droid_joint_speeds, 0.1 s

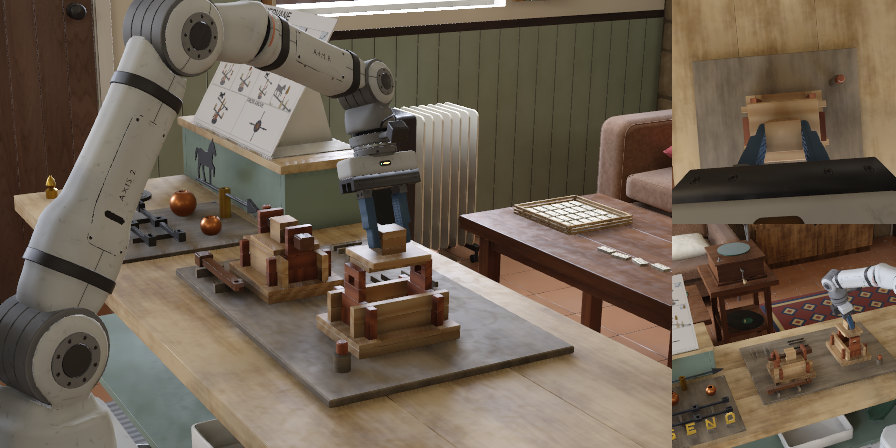R joints -20 26 87 -19 75 116, 589 121 162, 0 -34 -94, -100 0 0, 40. Torso joints 330. Camera -200 -1223 646, 44 85 -29, 89 -46 0

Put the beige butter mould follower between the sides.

[0.01, -0.02, 0.09, -0.02, -0.13, 0.13, 0.73, 0.000]
